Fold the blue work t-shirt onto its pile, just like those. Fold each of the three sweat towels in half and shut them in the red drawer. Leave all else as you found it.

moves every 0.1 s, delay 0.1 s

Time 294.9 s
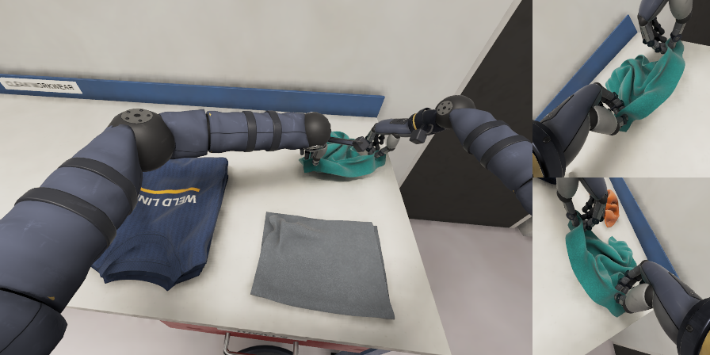C549 R583626378497600503434495575002t515541623i521558625m504558625r487555622l472556609e613575282 L536626369501600505470505405003t516457622i521440625m504440624r488445622l472443609e453563317 E506549

hold
L500499500500500500500
hold
hold
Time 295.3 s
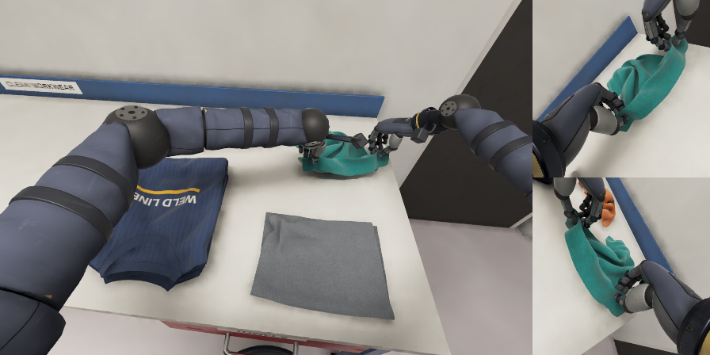C549 R584624376497600503437495577002t515541623i521558625m504558625r487555622l472556609e615574280 L536624369501600504469504405003t516457622i521440625m504440624r488445622l472443609e452562317 E506549

hold
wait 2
R500495499500501500500 L499495501
R500489498500503500500 L498489502
R500480497500504500500e508487496 L497481503
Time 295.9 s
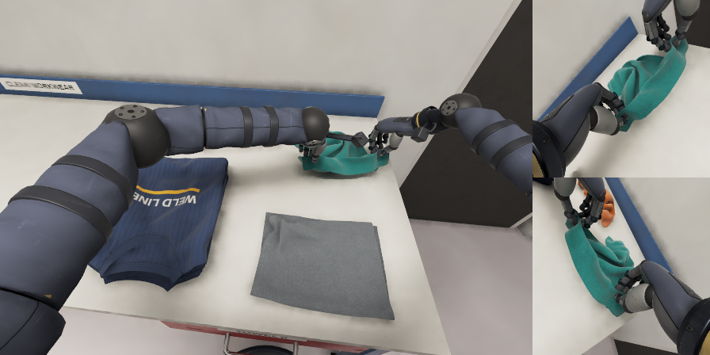C549 R583622376497600504438495579002t515541623i521558625m504558625r487555622l472556609e616573279 L535622370501600504469504405003t516457622i521440625m504440624r488445622l472443609e452561317 E506549

R500474496500505500500 L497475503500501500500
R499469495500506500500 L497470503
R499469494500506500500 L496468503
R499468494500506500500e505493497 L496467503501501500500e494481500
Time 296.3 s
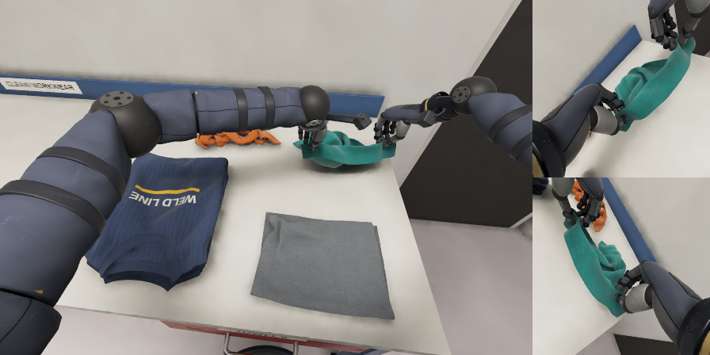C549 R583609374497600504445495583002t514541623i521558625m504558625r487555622l472556609e620567277 L534610371501600504468504405003t516457622i521440625m504440624r488445622l472443609e450555318 E506549

R500467494500507500500e507485495 L496467502e495480500
R499468494500507500500 L496468501e495482499
R499467493500506500500 L496468500
R498468492500504500500 L496467500
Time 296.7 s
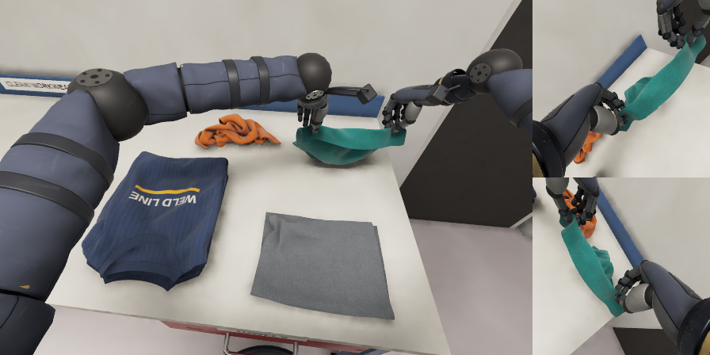C549 R583595371498600504454495588002t514541623i521558625m504558625r487555622l472556609e622560275 L533595372501600505467505406003t516457622i521440625m504440624r488445622l472443609e448546318 E506549

R499468493500504500500 L495468499
R498468493499504500500 L496468498
R496467492500504500500 L496467497
R496467491500504500500 L495467496e494481496
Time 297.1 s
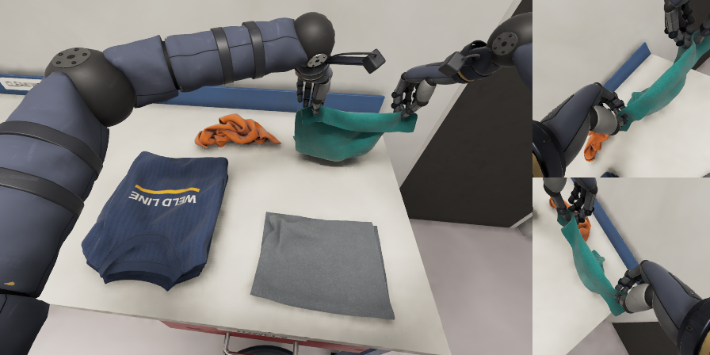C549 R582581368498600505459495591002t514541623i521558625m504558625r487555622l472556609e623555274 L531581371501600505467505406003t516457622i521440625m504440624r488445622l472443609e446540317 E506549

R496468491500503500500 L495468494
R496468491500503500500 L495468493
R495468491499504500500e499483500 L495469493
R495468490499504500500 L495469493
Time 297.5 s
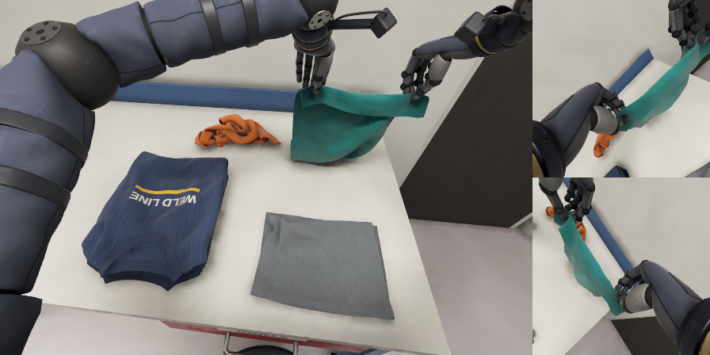C549 R580567364498600504464495593002t514541623i521558625m504558625r487555622l472556609e624549273 L529567369501600505467505406003t516457622i521440625m504440624r488445622l472443609e444533315 E506549

R495468489500504500500 L495468492
R495469489500504500500 L495469491
R495470488500503500500 L496470490e497483494
R496471488500503500500 L496471490e497482493
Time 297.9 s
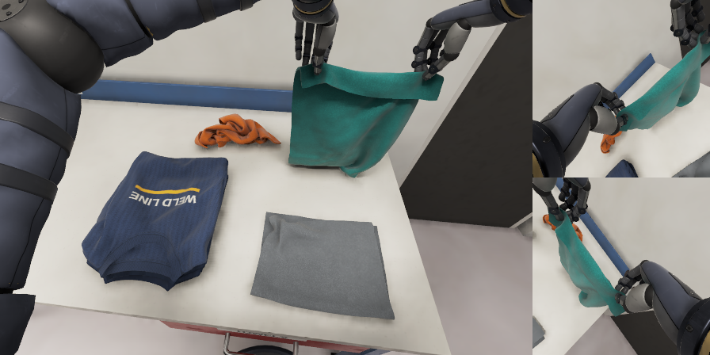C549 R578554359498600505470495595002t514541623i521558625m504558625r487555622l472556609e623543273 L527554365502600505467505406003t516457622i521440625m504440624r488445622l472443609e443526313 E506549

R496471487500503500500 L496471489
R496471485 L495471487
R496472483 L495472485
R496473482 L495473483
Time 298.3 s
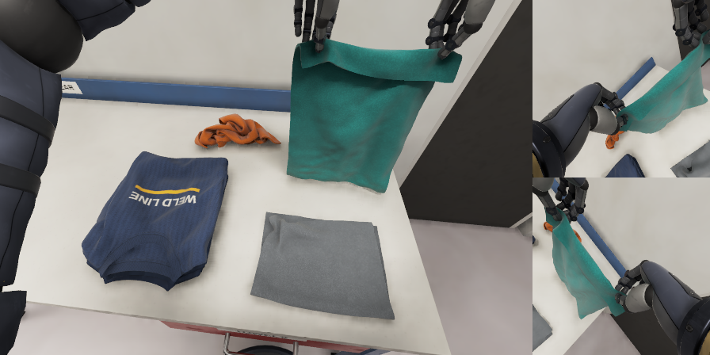C549 R577543354498600505472495596002t514541623i521558625m504558625r487555622l472556609e623539273 L525543360502600505467505406003t516457622i521440625m504440624r488445622l472443609e443521311 E506549

R495474481 L495474480
R496476480e501486493 L495476480
R496478481 L495479481
R497483485 L496484485
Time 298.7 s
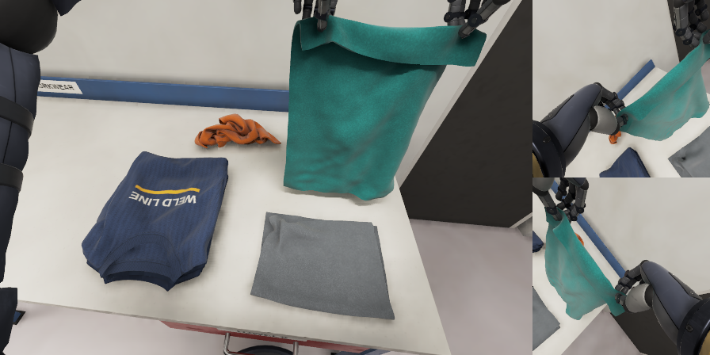C549 R575531345498600505472495596002t514541623i521558625m504558625r487555622l472556609e623532270 L523531351502600505467505406003t516457622i521440625m504440624r488445622l472443609e441514308 E506549

R498490491 L498489490
R500495496 L499495496
hold
hold
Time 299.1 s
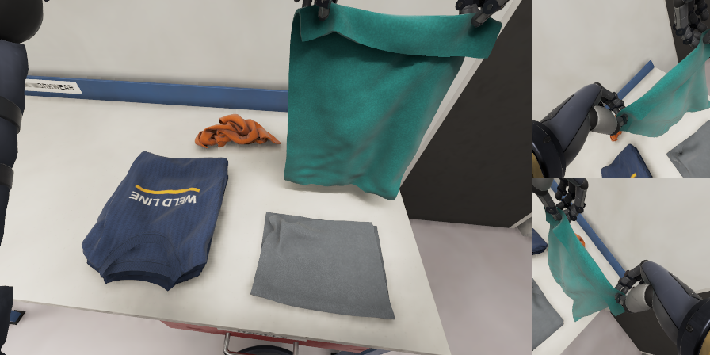C549 R574528342498600505472495596002t514541623i521558625m504558625r487555622l472556609e623531269 L522528348501600505467505406003t516457622i521440625m504440624r488445622l472443609e440512307 E506549

R500500500
hold
L500500499
R500502497 L499501496
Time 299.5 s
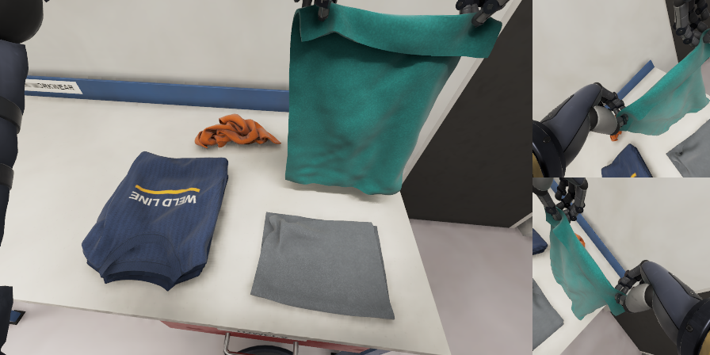C549 R574528342498600505472495596002t514541623i521558625m504558625r487555622l472556609e623531270 L522528348501600505467505406003t516457622i521440625m504440624r488445622l472443609e440512307 E506549

R500504492 L499503492
R499505487 L498505488e492499498
R499508485 L498508485e490499498
R500511485500500499500 L498511485
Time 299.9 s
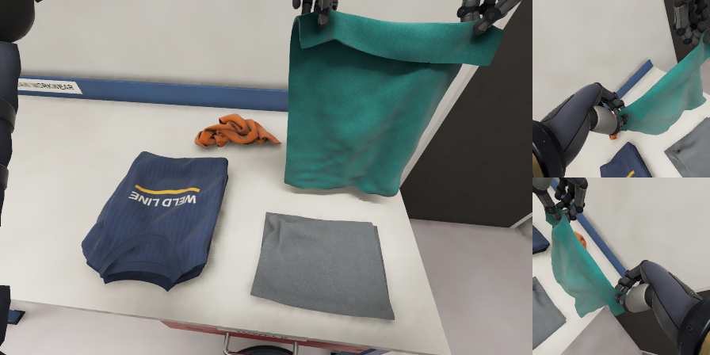C549 R574530338498600505472495596002t514541623i521558625m504558625r487555622l472556609e625533267 L522530343502600505467505406003t516457622i521440625m504440624r488445622l472443609e438512306 E506549

R499514488 L498513488
R499517493 L499516493499501500500
R500518497 L499518497
R501518499 L499519500
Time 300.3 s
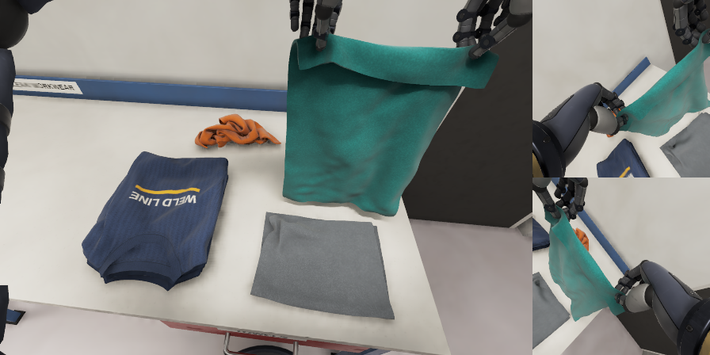C549 R574536334499600505472495596002t514541623i521558625m504558625r487555622l472556609e628536264 L521536340502600505467505406003t516457622i521440625m504440624r488445622l472443609e436514307 E506549

R501518502 L500518502
R501517506 L501517506
R501517511 L501516511
R502516514 L501516514
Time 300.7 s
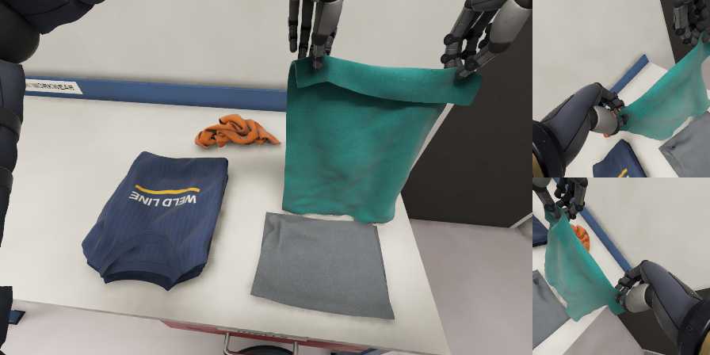C549 R574545337499600505472495596002t514541623i521558625m504558625r487555622l472556609e629540263 L522545343502600504467505406003t516457622i521440625m504440624r488445622l472443609e434519310 E506549

R502515515 L501515515
R501514514 L501514515
R501513514 L501513514
R502512514 L501512514e501505502
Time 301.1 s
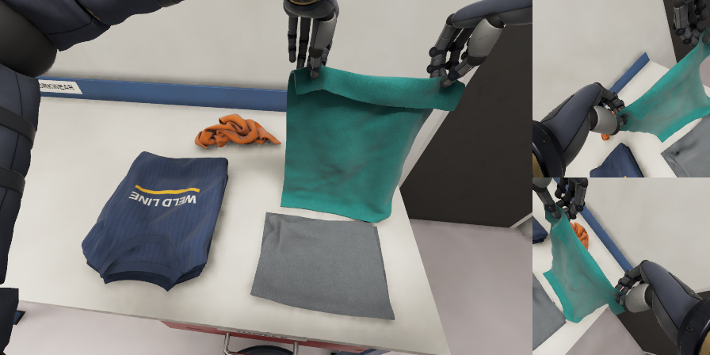C549 R575552343499600505472495596002t514541623i521558625m504558625r487555622l472556609e629543265 L522551349501600504467504406003t516457622i521440625m504440624r488445622l472443609e435523311 E506549

R502512515 L502512515
R502512515e498502504 L502512515
R502512516 L501512516
R502512515 L501512516
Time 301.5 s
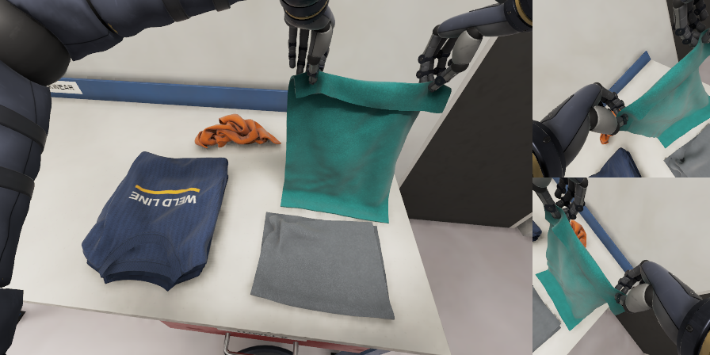C549 R576556349499600505472495596002t514541623i521558625m504558625r487555622l472556609e628544266 L523556355501600504466504406003t516457622i521440625m504440624r488445622l472443609e436525312 E506549

R502512515 L501512515
R502512515 L501512515
R501513514 L501513514
R502513514 L501513514
